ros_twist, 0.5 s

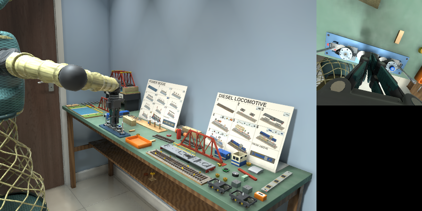R 504 -533 66, 1 0 -100, -24 -97 0, 3. Base. Camera -559 -1681 529, 78 59 -22, 61 -79 3

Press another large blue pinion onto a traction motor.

twist: {linear: {x: 0.000, y: 0.000, z: 0.021}, angular: {x: 0.00, y: 0.01, z: -0.02}}
gripper: {position: 0.024}
cmd_vel: {linear: {x: 0.000, y: 0.000}, angular: {z: 0.000}}
